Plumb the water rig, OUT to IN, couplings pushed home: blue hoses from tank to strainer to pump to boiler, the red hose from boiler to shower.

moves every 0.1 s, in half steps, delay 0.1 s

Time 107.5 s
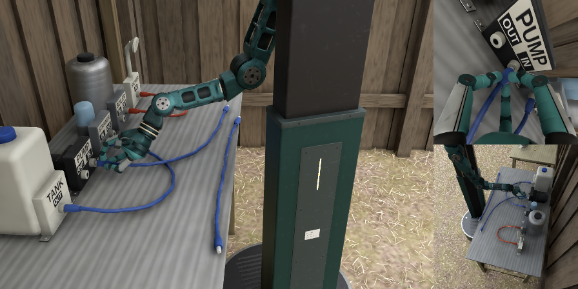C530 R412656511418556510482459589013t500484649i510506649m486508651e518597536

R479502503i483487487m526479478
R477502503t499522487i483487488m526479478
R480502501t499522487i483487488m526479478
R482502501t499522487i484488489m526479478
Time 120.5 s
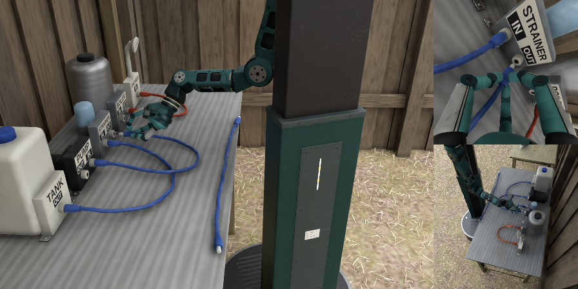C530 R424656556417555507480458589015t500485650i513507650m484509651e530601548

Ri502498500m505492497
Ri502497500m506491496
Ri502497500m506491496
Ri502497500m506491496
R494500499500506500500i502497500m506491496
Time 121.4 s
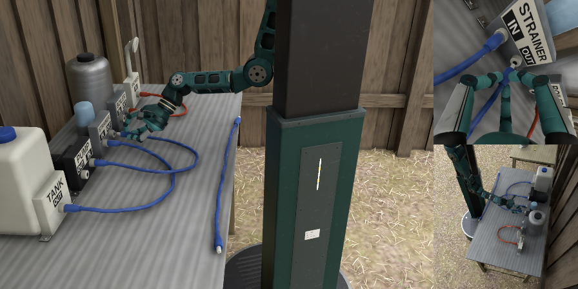C530 R420657556419556517490458590016t500485650i513507650m483510651e528601547

R480498501i502497500m506491496
R486500502i502497500m506491496
R494500501i502497500m506491496
R496498501500500500500i501496500m507490495
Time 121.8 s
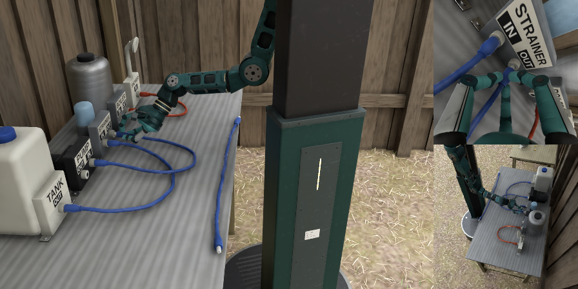C530 R418657556419556517491458590016t500485650i513507650m483510651e525600548

Rt499509496i499495499m509489494
Rt499510495i498494498m510488493
R494498501t499516491i489489492m518484487
R490496502t499522486i481485486m525480480
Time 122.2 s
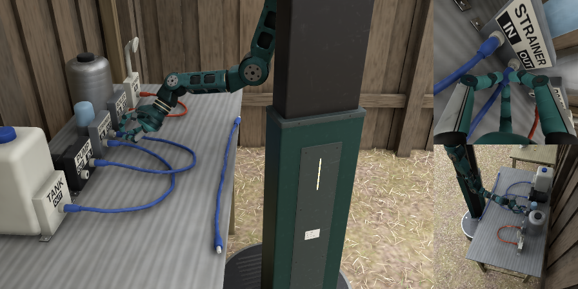C530 R417656556419556517491458590014t500486650i512507650m484509650e525600548

R484496501t499522486i481485486m526479480
R480498501t499522486i482486487m526479480
R479502503t499522486i484486488m525479480
R477502503t499522486i484486488m525479480
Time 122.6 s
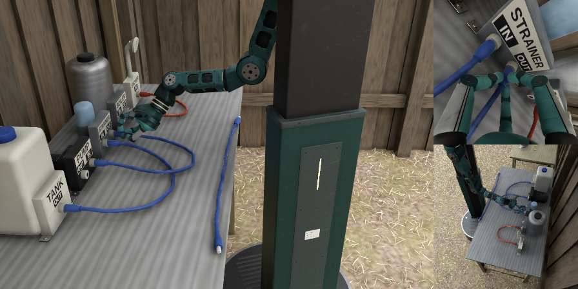C530 R415656556419556517491458590013t500486649i511506649m484509650e522599548

R477502503t499522486i484487489m525479480
Rt499522486i485487489m526479480
Rt500519489i477487482m528484481
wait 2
R490502500
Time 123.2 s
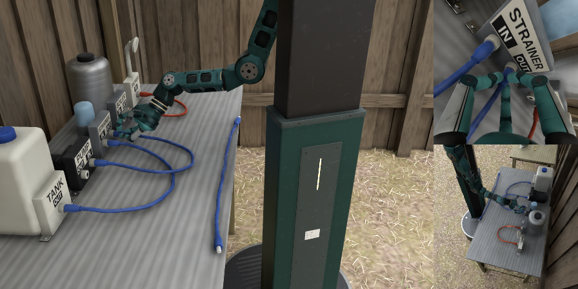C530 R415656557419556517491458591013t500486649i510506649m484509650e521599548

R496502501
R500500500
R502500500
R502500500
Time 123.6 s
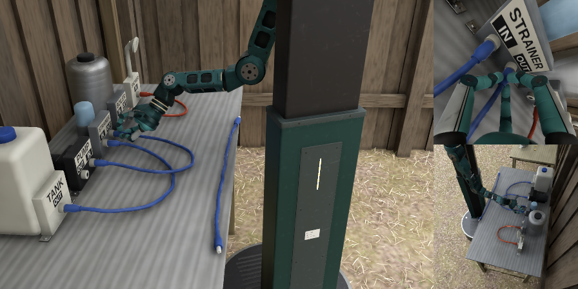C530 R415656557419555517491458590012t500486650i510506649m484509651e523599548

hold
R502502498t500515492i484491489m522487486
Rt500513493i487492491m519489488
Ri487492492
Rm519488488
Rt500510495i490494494m515491492
R498502500t500504498i496498498m505497497
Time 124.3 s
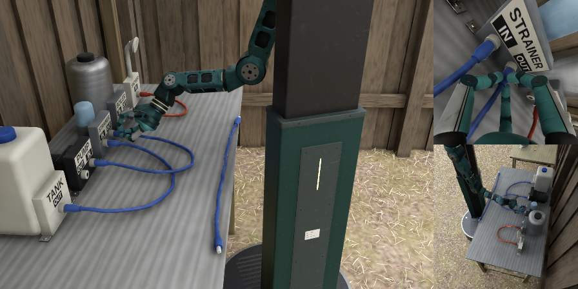C530 R415656556418555517491458590013t500485650i510506649m484509651e523599548

Rt500499500i501500500m499500500
Rt500499500i501501500
R498498500t500498500i502501500m499501500
R500496500t500498500i502501500m499501500
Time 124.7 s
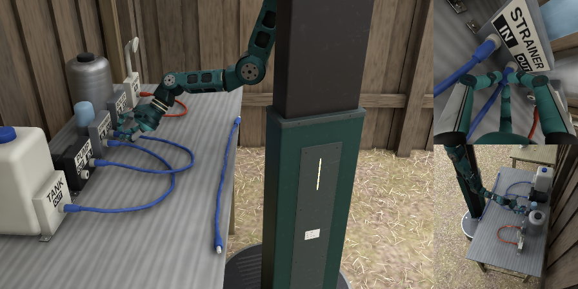C530 R415656556419556517491458590017t500483651i511506649m482510651e523599548

R502494500t500493500i507504501m495503500
Rt500487501i514508502m488507500
Rt500483502i517510503m487508501
Ri514508503m491505501
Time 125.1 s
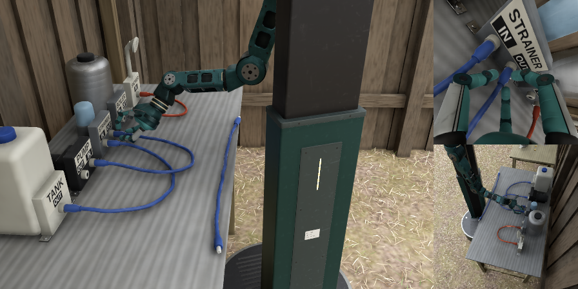C530 R416655556419556517491458590043t500470652i523513651m472516652e523599548

Rt500493501
Ri504502501
R500496500i502501500
R506482499t500499500
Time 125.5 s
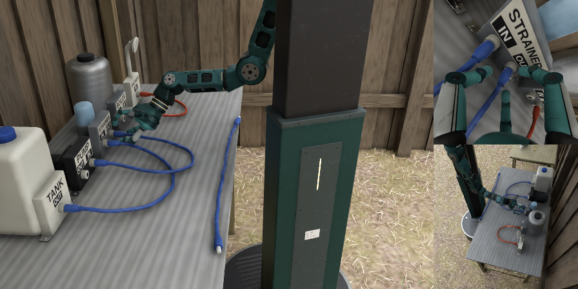C530 R416655556419556517491458590056t500463653i531518652m468518652e523599548

R514468500500502500500
R532456505498510500500
R547454509498520498500
R561470514498528498500
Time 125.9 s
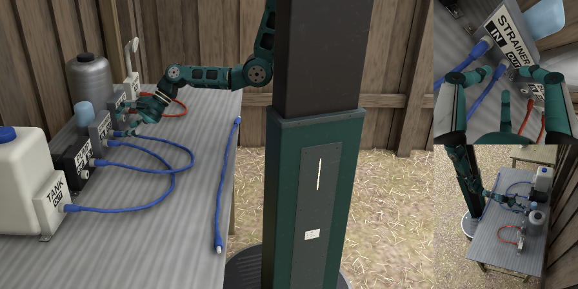C530 R422647558421557523497459591057t500463653i532518652m468518652e531601546

R568488517498534500500
R570498519496536499500
R570498521496538499500
R570498521496538497500
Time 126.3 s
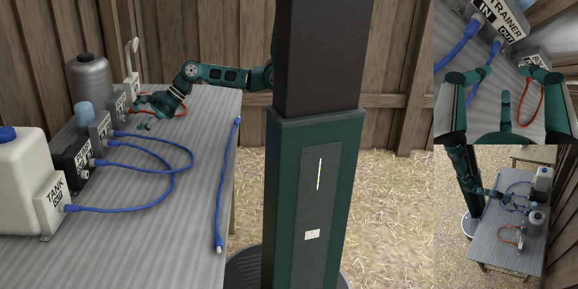C530 R437645562430558541520461590057t500463653i532518652m468518652e546603543

R570500519496536497500
R570500519498536498500
R570498521498538498500
R568498521496538499500
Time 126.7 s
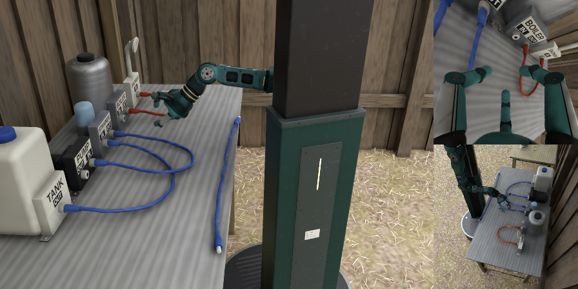C530 R454645567446561558546463581057t500463653i532518652m468518652e558603541

R570500521496538499500
R570500521498538498500
R568498521498536498500
R568498521496536497500
